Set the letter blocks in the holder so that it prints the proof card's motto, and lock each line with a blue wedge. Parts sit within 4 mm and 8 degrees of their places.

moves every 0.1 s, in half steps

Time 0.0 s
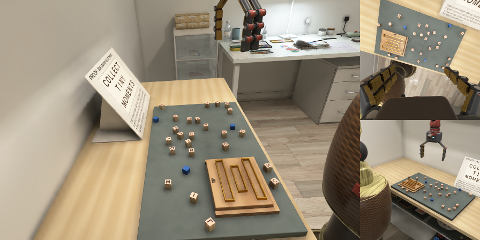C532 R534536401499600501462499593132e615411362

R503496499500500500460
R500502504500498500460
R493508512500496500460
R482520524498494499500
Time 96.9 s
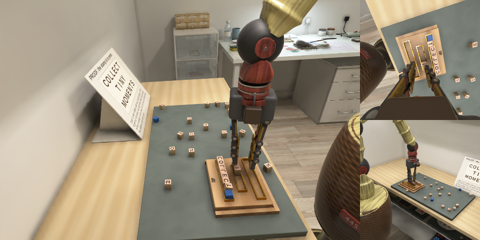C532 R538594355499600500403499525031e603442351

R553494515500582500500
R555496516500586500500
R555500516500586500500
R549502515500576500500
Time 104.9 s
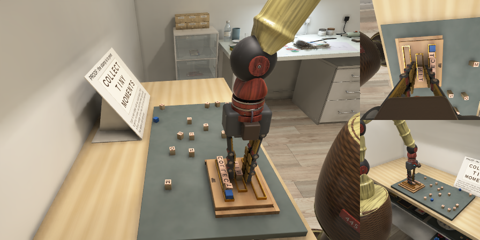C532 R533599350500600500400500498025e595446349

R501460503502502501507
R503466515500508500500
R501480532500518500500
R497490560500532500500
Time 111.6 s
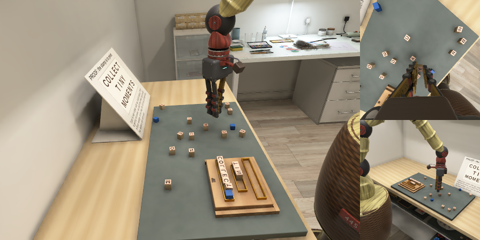C532 R527591411499600501579500561014e593449377

R507486379498532499500
R508490377498532499500
R508494377497532501500
R510496378497532501500
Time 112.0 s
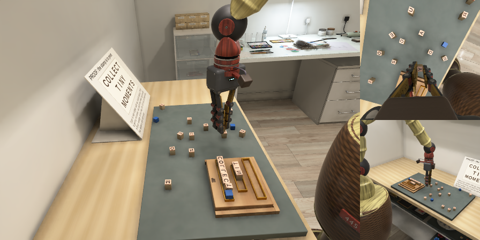C532 R529590386499600501591500541014e597444365

R510498378498532495500
R510502378501532489500
R507504379500532487500
R509506380500532487500
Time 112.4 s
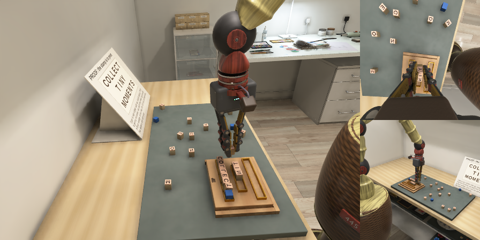C532 R530591360506600502598493519014e596444354

R508504393500530487500
R507502408500524487500
R505502432498518487500
R504504455498512487500
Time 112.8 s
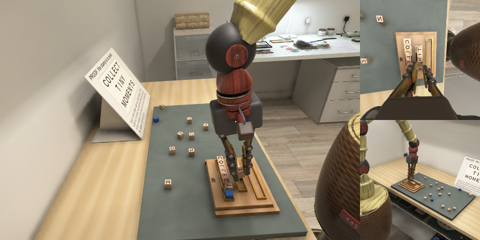C532 R532592343516599502599484503014e591446346

R503502479498506492500
R501498494
hold
hold
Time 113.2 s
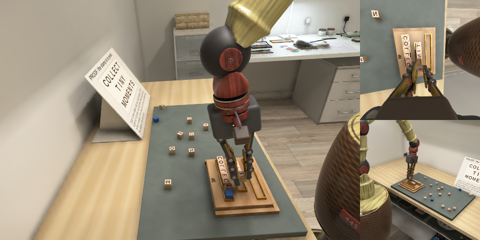C532 R532592341518598500598482501014e589447346

R502498501500500500500
hold
hold
R501498503
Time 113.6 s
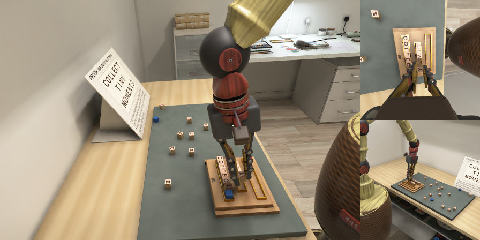C532 R531593341519598500598481501014e589447346

hold
hold
R500498500
hold
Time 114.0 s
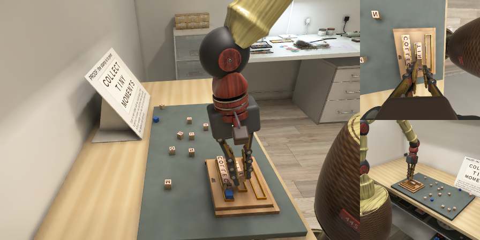C532 R531593341519598500598481501014e589447346

R503504504
R504516514
R505522516
R502518513
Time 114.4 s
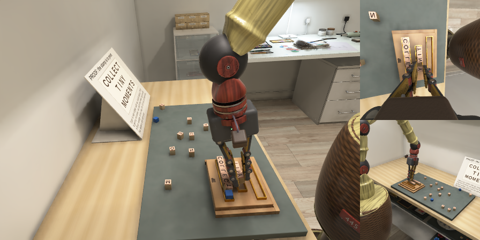C532 R532597344519598500598481501014e587449346

R502510505
R504508502
R504506502502500505500
R505506503500500516500
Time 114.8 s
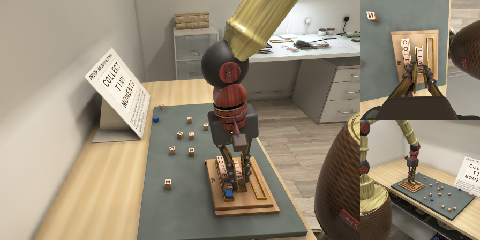C532 R532599344516599501599484501014e586450347

R506504501499500522500
R508502502498500524500
R507500504500500521500
R506500506500500513500
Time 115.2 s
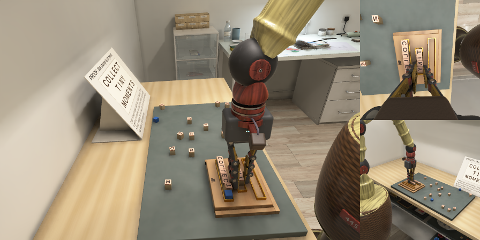C532 R533600345500600500600500502014e594446347

R503500504
R503500504499500502500
hold
hold
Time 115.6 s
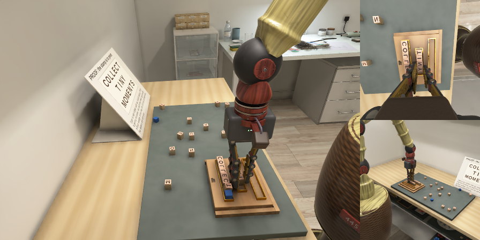C532 R533600345498600500600502502014e595446348

R502500501501500498510
R502500501501500498508
hold
hold
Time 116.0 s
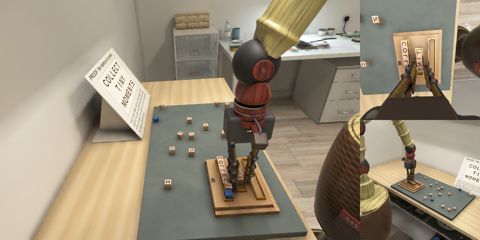C532 R533600345499600500600501502024e595446347

hold
R502496501
R502492501
R502476501
